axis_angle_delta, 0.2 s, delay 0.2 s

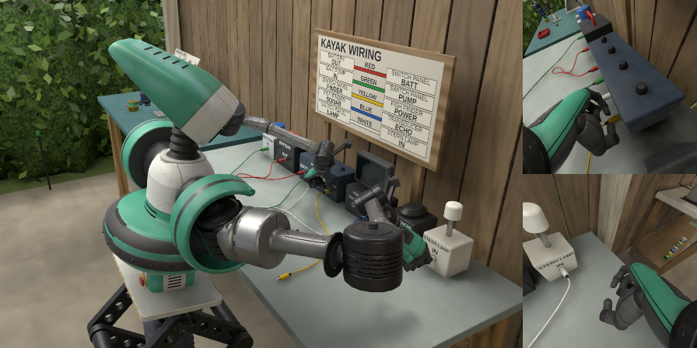R 525 -253 112, 27 30 -92, 48 -86 -15, 12, tips 17 28 106, 17 67 107, 6 43 74, -10 40 66, -21 39 60. L 658 266 45, 31 -12 -94, -2 -99 12, 7, tips 18 -31 105, 19 -62 107, 6 -45 63, -10 -43 56, -22 -42 51. Base. Camera -255 -940 805, 43 80 -42, 88 -48 -1

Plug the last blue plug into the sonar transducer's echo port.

right position: -1.3 11.0 -1.3; rotation: -0.06 -0.07 1.00 30.3; gripper: 1.3; thumb: 0.0 0.0 0.0; index: 0.0 0.1 0.0; middle: 0.0 0.0 0.0; ring: 0.0 0.0 0.0; little: 0.0 0.0 0.0
left position: -6.7 0.1 3.4; rotation: -0.86 -0.44 0.27 1.7; gripper: 1.2; thumb: 0.0 0.4 0.1; index: -0.1 -0.5 0.1; middle: 0.0 0.2 1.1; ring: 0.0 0.3 0.7; little: 0.1 0.3 0.8
